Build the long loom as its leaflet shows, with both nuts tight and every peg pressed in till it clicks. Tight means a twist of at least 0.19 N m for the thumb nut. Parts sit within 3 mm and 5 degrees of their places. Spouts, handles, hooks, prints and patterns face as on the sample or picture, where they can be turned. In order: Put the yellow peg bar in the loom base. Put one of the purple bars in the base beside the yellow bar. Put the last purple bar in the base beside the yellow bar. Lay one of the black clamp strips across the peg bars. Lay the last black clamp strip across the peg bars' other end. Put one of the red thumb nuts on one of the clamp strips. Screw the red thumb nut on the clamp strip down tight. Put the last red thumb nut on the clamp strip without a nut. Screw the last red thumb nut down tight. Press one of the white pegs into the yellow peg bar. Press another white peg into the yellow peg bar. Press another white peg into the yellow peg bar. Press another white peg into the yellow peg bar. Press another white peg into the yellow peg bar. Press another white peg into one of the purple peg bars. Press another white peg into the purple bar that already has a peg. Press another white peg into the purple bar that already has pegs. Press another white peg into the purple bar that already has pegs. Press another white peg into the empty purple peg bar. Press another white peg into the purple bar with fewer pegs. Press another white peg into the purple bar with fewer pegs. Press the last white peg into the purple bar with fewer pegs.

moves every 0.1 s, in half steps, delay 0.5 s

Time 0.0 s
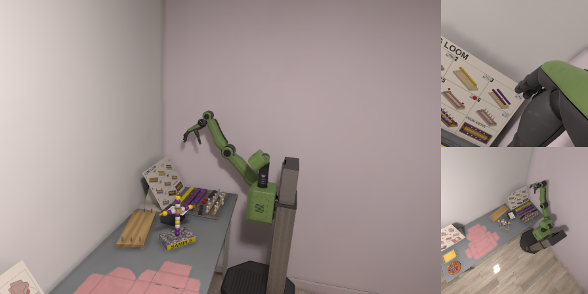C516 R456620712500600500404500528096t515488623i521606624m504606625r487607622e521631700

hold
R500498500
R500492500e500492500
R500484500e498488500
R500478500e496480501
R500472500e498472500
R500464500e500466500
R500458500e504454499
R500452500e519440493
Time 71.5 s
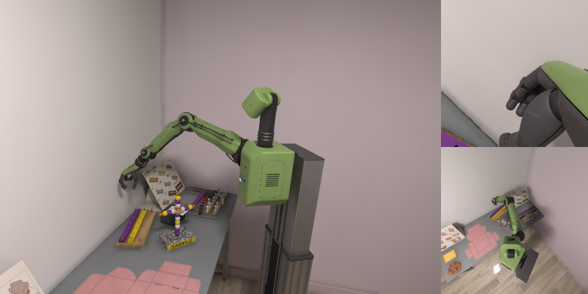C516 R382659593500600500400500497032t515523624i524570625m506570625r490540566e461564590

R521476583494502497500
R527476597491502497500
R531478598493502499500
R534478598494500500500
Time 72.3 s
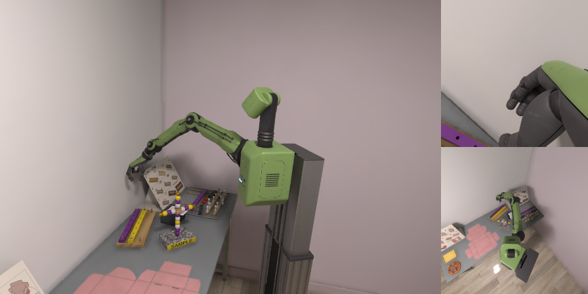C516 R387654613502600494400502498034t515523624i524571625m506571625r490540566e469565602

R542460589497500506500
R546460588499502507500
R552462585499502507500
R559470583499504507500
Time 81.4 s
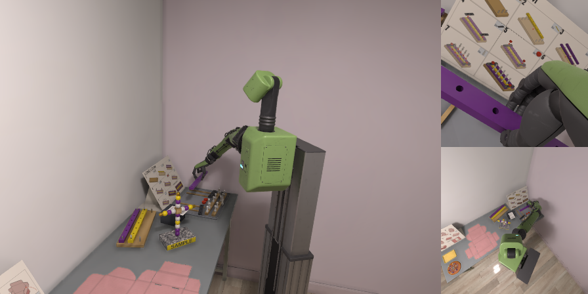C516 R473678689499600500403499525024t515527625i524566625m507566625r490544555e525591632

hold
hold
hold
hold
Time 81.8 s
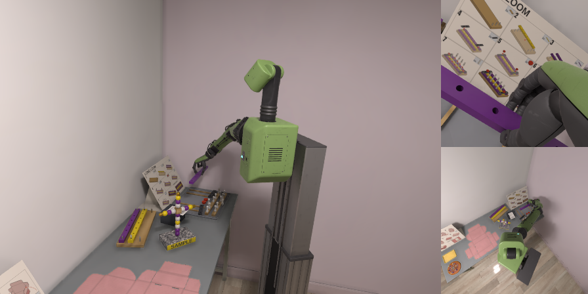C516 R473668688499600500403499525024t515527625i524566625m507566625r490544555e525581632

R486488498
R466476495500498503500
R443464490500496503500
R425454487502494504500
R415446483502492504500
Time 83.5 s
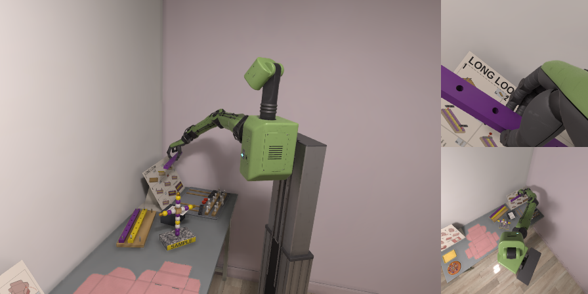C516 R427640676490599503401489512024t515527625i524566625m507566625r490544555e503562629

R461506402501492499500
R473514397500492497500
R483520396500492497500
R491526396498494496500
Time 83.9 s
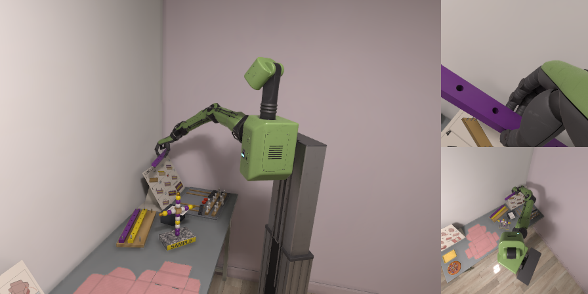C516 R411633661487599502401487506024t515527625i524566625m507566625r490544555e495554626

R499528397498496496500
R506526395497498497500
R510524396497500497500
R513520399496502496500
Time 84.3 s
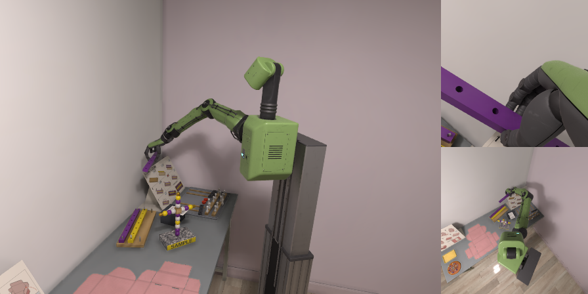C516 R402634639488599502401488499024t515527625i524566625m507566625r490544555e488548621

R514518406497500494500
R515514429
R511508453500498497500
R506504479
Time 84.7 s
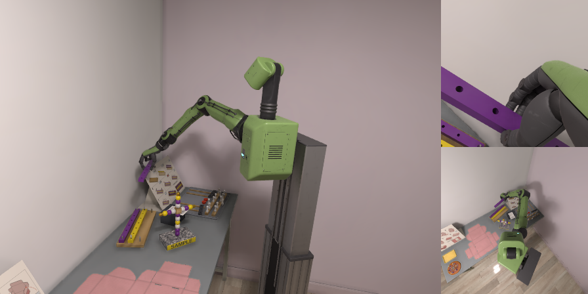C516 R401640616491600501400491497024t515527625i524566625m507566625r490544555e482543616

hold
hold
hold
hold
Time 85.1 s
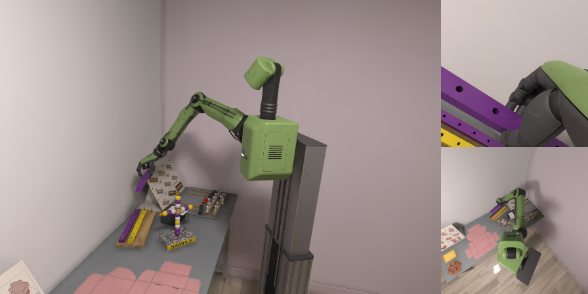C516 R404644597494600500400494497024t515527625i524566625m507566625r490544555e474539608

R500502500e503506503
R500512500e503516503
R500524500e501526501
R500532500e501534501
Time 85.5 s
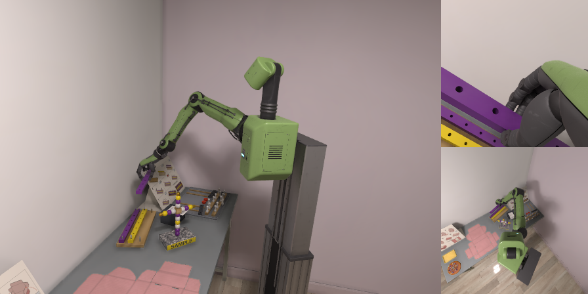C516 R405645594495600500400495497024t515527625i524566625m507566625r490544555e473539607

R499540499e497538497
R499548499e494542495
R500552500e493546493
R500552500e493544493
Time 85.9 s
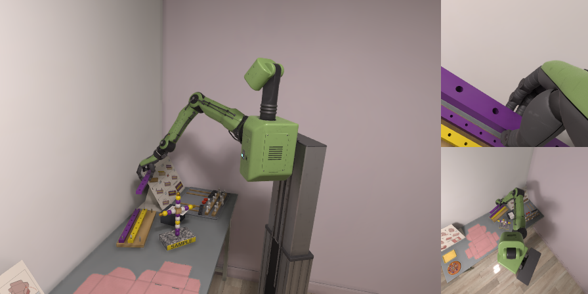C516 R405646594495600500400495497024t515527625i524566625m507566625r490544555e473540607

R499546499e497544497
R499544499e499542499
R500544500e500544500
R500544500t502512497m499494498e500544500
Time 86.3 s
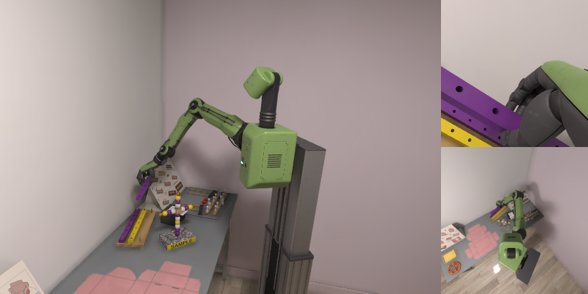C516 R405655594496600500400496497024t515527625i524566625m507566625r490544555e473549607

R499544499e500542500
R499544499e499542499
R500548500e497544497
R500548500e499544499
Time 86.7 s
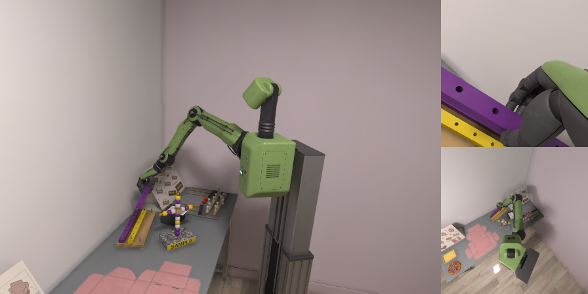C516 R405665594496600500400496497024t515527625i524566625m507566625r490544555e472559606

R500544500e500544500
R499546499e499544499
R499544499e500544500
R499544499e501542501
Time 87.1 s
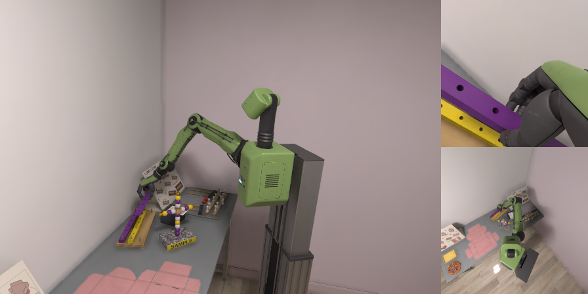C516 R405675594496600500400496497024t515527625i524566625m506566625r490544555e472569606

R500546500e500544500
R500546500e500544500
R500544500e500544500
R500542500e501542501
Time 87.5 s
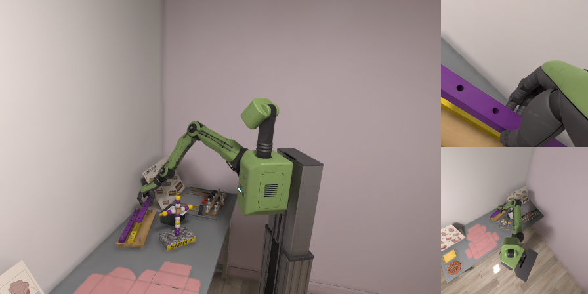C516 R405686594496600500400496497024t515527625i524566625m506566625r490544555e472579606

R500538500e504542504
R499530499e507538507
R500520500e504524504
R501508499e501510501
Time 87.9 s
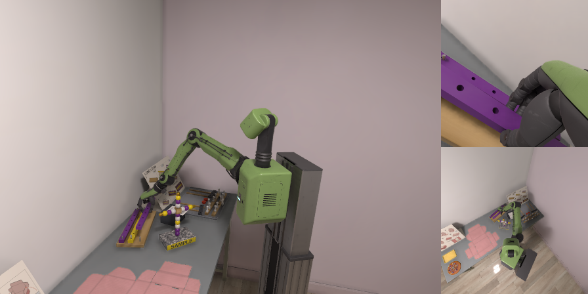C516 R405696594496600500400496497024t515527625i524566625m506566625r490544555e472589606

Rt500512497m500495498e500502500
hold
hold
R500502500
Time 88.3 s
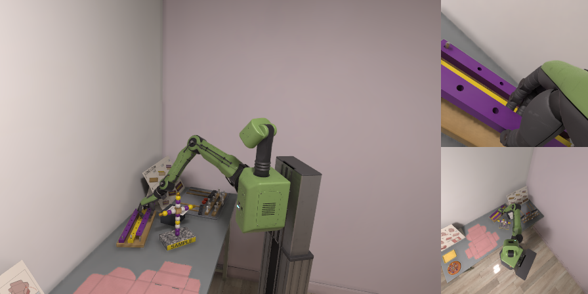C516 R405704594495600499400495497024t515527625i524566625m506566625r490544555e473598607

R500504500500500497500
R497506500501498496500
R496508499500498494500
R497510497500500494500
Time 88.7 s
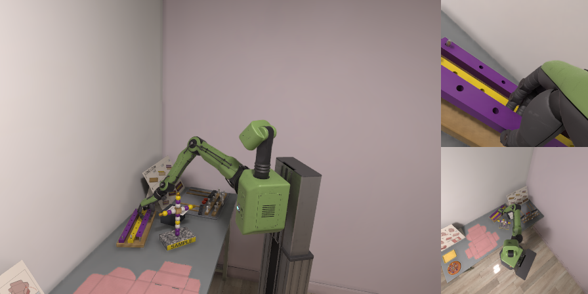C516 R405705594495600499400495496024t515527625i524566625m506566625r490544555e473599607

R497512500500500494500
R497512500500500494500
hold
hold
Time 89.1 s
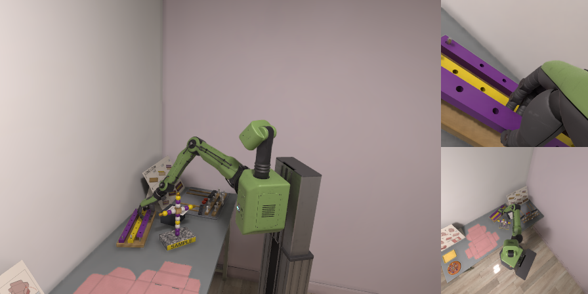C516 R405706594497600500400497496024t515527625i524566625m506566625r490544555e472599606

R501500499500498500500
hold
hold
R500494500500500503500
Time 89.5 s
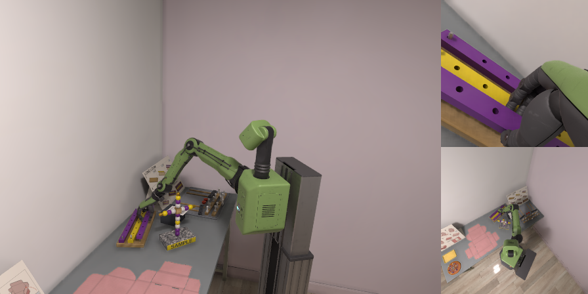C516 R404708594502600500400502496024t515527625i524566625m506566625r490544555e469600603

R500488500500500506500
R503488500497500506500
R503490500
R500496500497500500500
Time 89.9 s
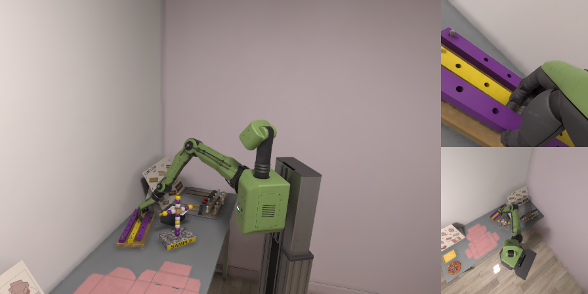C516 R404709594503600500400503495024t515527625i524566625m506566625r490544555e468600602

R499500499496500496500
R499502499
R499502499
R499508499500500497500
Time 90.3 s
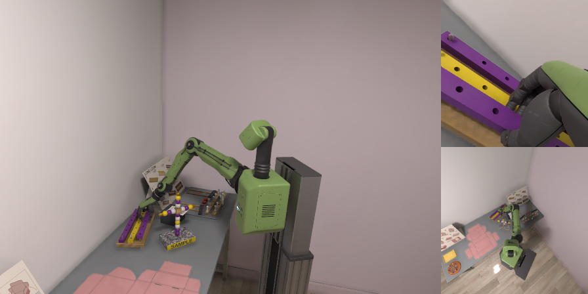C516 R404707594500600500400500496024t515528625i524566625m506566625r490544555e470600604

R499512499501500493500
R499510499500500494500
hold
hold
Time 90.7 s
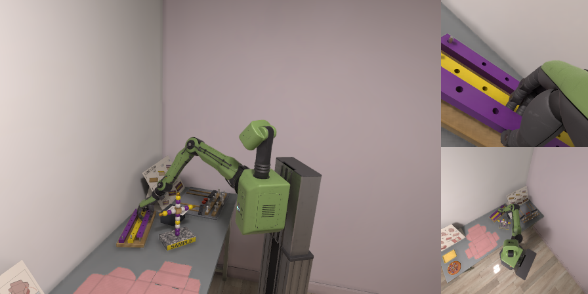C516 R404707594501600497400501496024t515528625i524566625m506566625r490544555e470599604

hold
R500502500e501506501
R500514500e501516501
R500524500e500524500
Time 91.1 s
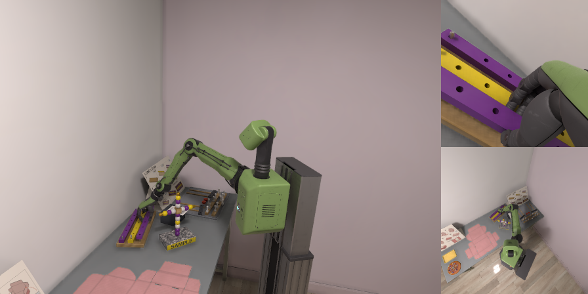C516 R404709594505600498400505496024t515527625i524566625m506566625r490544555e468600602

R499522499e500522500
hold
hold
hold
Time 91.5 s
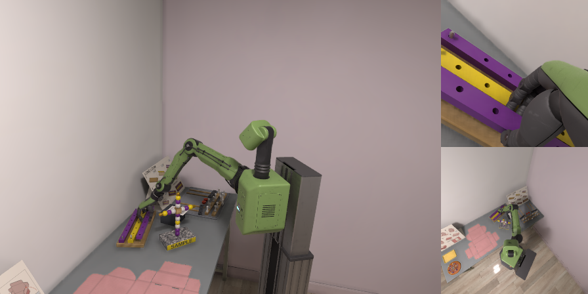C516 R404709594505600498400505496024t515527625i524566625m506566625r490544555e468601602

hold
Rt501512497i500496499m500497499
R503500500t501506499i500498500m500498500
R503500500500500500500t500499500i499500500m500500499
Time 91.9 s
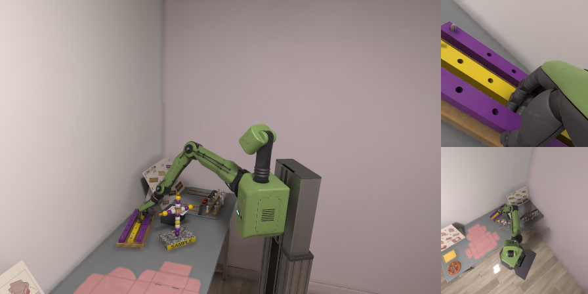C516 R404713594505600498400504496024t515527625i524565625m506565624r490544555e468605602

Rt500498500i500501500m500501500
R501498499t500497500i500503500m500503500
Rt500497500i500504500m500504500
R500498500501500501500i500503500m500503500
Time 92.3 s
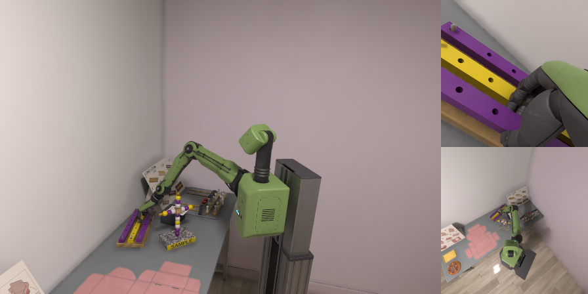C516 R404713594505600498400505496024t515527625i524565625m506565625r490544555e468605602

R500500500m500502500
R500500500500500500500m500502500
hold
R500494500e501494501
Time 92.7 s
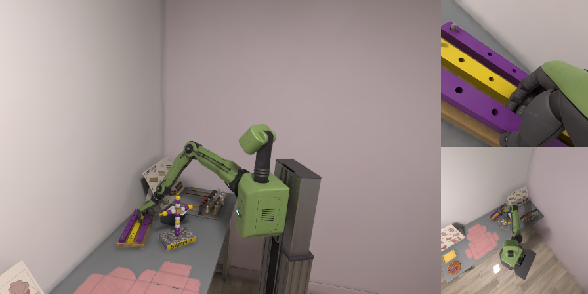C516 R404713594504600497400504496028t515524625i524567626m506567625r490544555e469604603

R500482500e500484500
R500470500m500499501r500499503e499470499
R501460499m500499501r500497506e501462501
R501450499t500501500r500497507e506456505
R501444499r500498507e509454508
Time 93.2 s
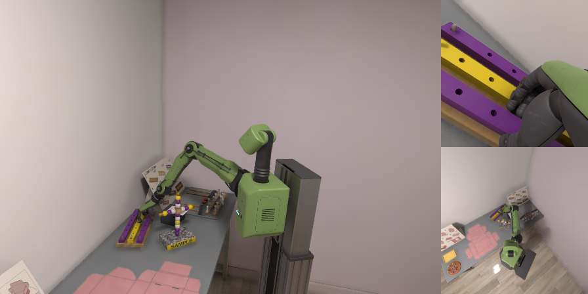C516 R404713594504600498400504496033t515522625i524570626m506570624r490544555e469604603

R503448500e506454505
R503454500m500501500r500500503e501456501
R501454499e500456500
R500454500r500500501e500456500
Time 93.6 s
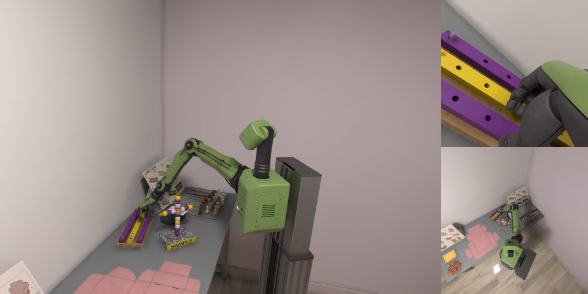C516 R404707594504600498400504496033t515522625i524570626m506570625r490542558e469599603

R500452500e501456501
R501454499e500456500
R501454499e500456500
R501452499e501456501
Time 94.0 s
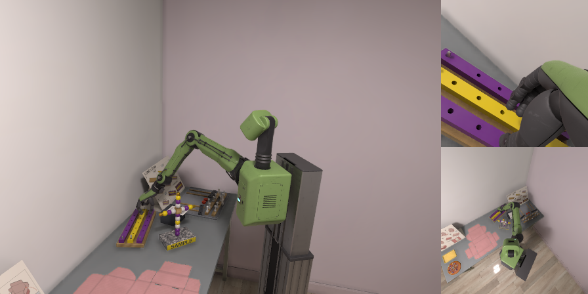C516 R404696594503600497400503495032t515523625i524570626m506570625r490540565e470588604

R501454499e501456501
R503456500e500458500
R501456501e499458499
R500462500e496460496
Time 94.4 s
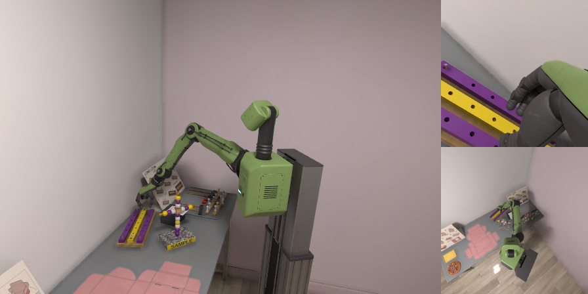C516 R404686594503600497400503495032t515523625i524570626m506571625r490540566e470578604

R501474499e493468493
R501488499e497484497
hold
hold
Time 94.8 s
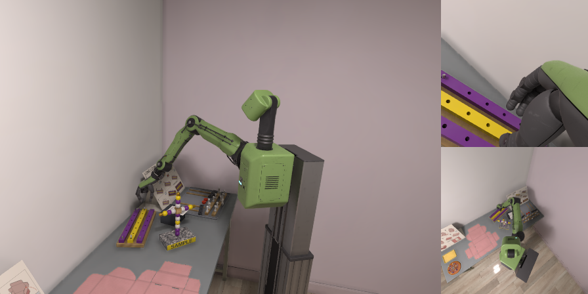C516 R404676594503600497400503495032t515523625i524570626m506571625r490540566e470568604

R506506514
R518512528500500497500
R532522547498502496500
R546530565
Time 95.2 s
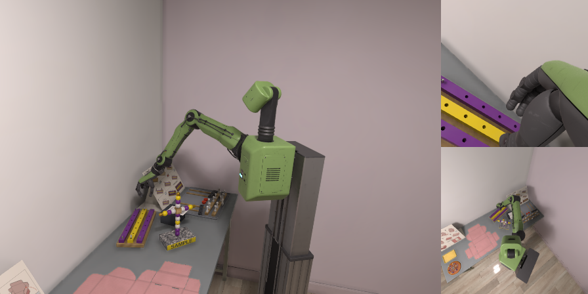C516 R405670593504600498400504496032t515523625i524570626m506571625r490540566e469561603

R554536573498502496500
R559540575498502496500
R561540575500502497500
R563540573500502497500
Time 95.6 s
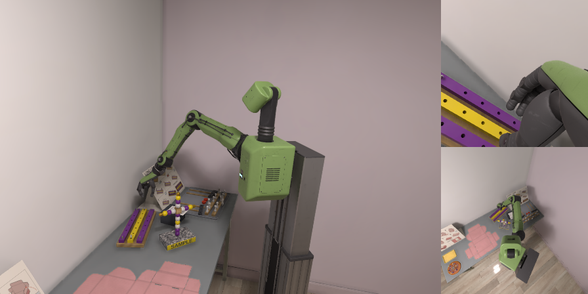C516 R406671596505600498400505496032t515523625i524570626m506571625r490540566e471563605

R561538575
R563536576501504499500
R566536573
R570538569503504500500
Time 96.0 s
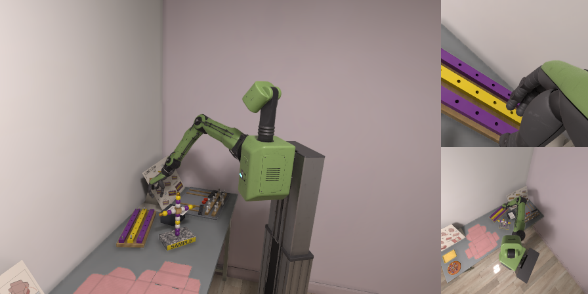C516 R418679612507600496400507497032t515523625i524570626m506571625r490540566e481571617

R572538563
R575540557503502500500
R581542549503502500500
R583546537501502499500
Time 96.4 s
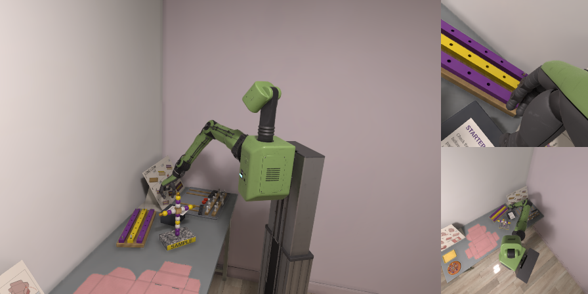C516 R432688628508600496400508499032t515523625i524570626m506571625r490540566e495580626

R587550527501502499500
R588550520
R584546513501500499500
R578544511504502498500
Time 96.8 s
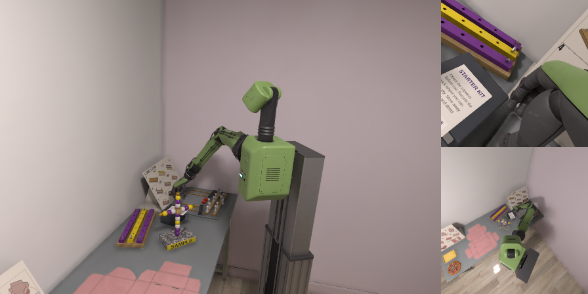C516 R448696643508600497400508501032t515523625i524570626m506571625r490540566e510589631

R555536508503502503500
R530526503502500507500
R513514501
hold
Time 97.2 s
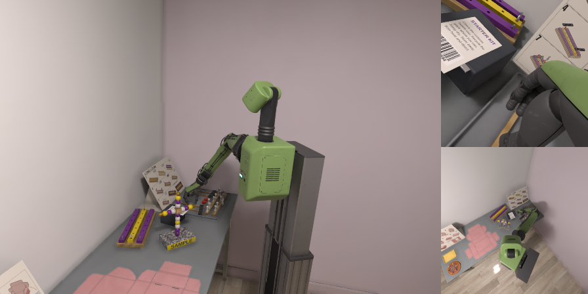C516 R467707650509600498400509503032t515523625i524570626m506571625r490540566e524598633

hold
hold
hold
hold
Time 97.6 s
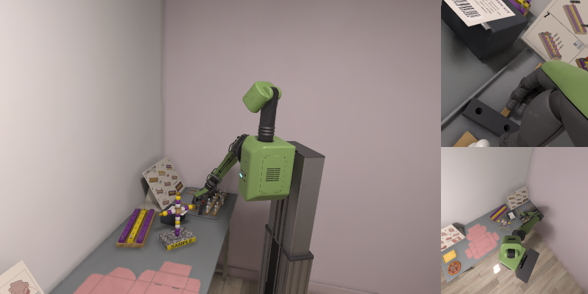C516 R479715652507600499400507503032t515523625i524570626m506571625r490540566e535607631

hold
hold
hold
R497490506500500497500
R495482511500500494500
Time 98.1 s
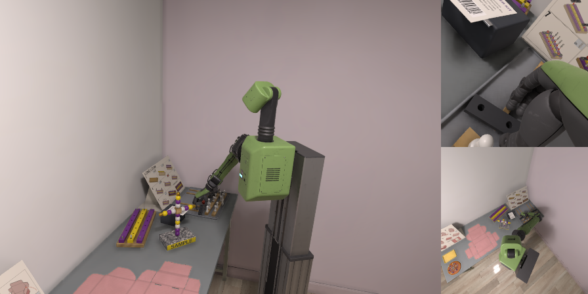C516 R480716652506600499400506503032t515523625i524570626m506571625r490540566e536607631

R498486517500500497500
R502494521500500503500
R503498514499500504500
hold
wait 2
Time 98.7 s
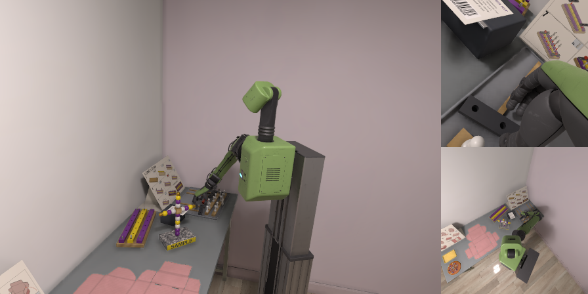C516 R479714653509600499400509503032t515523625i524570626m506571625r490540566e533605631

hold
hold
R501506501
R500512500
